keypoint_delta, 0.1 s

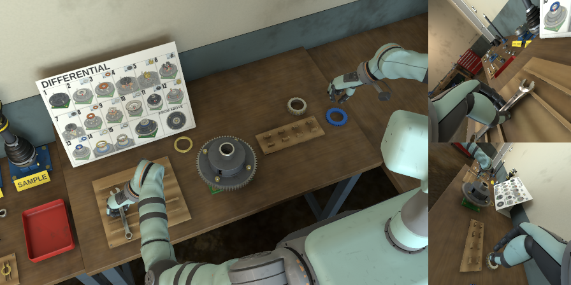R 346 976 741, 0 100 0, -97 0 23, 0, tips 12 30 105, 13 48 106, 5 37 63. L -293 1158 477, -7 100 -1, 93 7 37, 10, tips 13 -28 105, 17 -50 105, 3 -51 105. Base. Camera 1180, -1 85 52, 100 1 0

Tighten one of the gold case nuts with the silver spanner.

R500500500t500501500i500500500m500500500 L500495500492498497510500504t501493498i500505498m500502499 B500500500
